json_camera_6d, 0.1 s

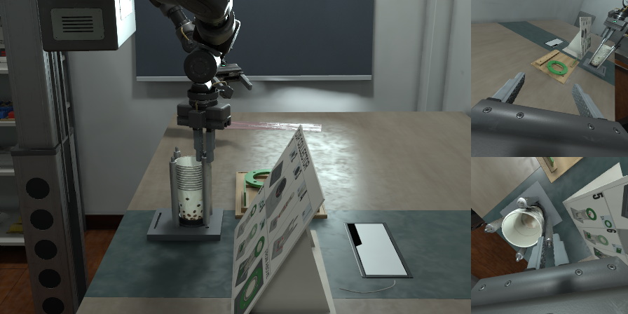R -69 -2 1317, 1 95 33, 92 12 -37, 15. L 1 -228 1912, 43 57 -70, -89 14 -44, 88. Base. Camera 625, -1 -94 -33
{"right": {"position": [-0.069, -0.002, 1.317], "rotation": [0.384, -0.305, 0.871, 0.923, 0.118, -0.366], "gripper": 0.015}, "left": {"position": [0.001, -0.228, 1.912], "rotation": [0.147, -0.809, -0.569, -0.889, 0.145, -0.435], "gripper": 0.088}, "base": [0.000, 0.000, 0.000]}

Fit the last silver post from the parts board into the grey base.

{"right": {"position": [-0.070, 0.003, 1.319], "rotation": [0.384, -0.305, 0.871, 0.923, 0.118, -0.366], "gripper": 0.000}, "left": {"position": [0.001, -0.228, 1.913], "rotation": [0.146, -0.809, -0.569, -0.889, 0.145, -0.435], "gripper": 0.088}, "base": [0.000, 0.000, 0.000]}
